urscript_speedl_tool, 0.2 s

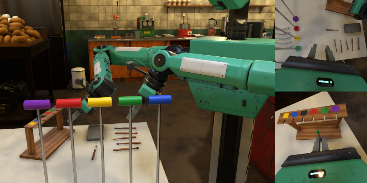R -282 426 996, -71 70 3, 8 4 100, 7. L -21 320 789, -52 85 6, 15 2 99, 32. Camera 1325, 0 29 96, 100 0 0

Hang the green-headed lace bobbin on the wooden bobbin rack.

speedl(in_tool([0.030, 0.084, 0.086, -0.32, 0.53, 0.04]), a=5) # right
rq_move(255) # right
speedl(in_tool([0.000, 0.000, 0.000, 0.00, 0.00, 0.00]), a=5) # left
rq_move(182) # left
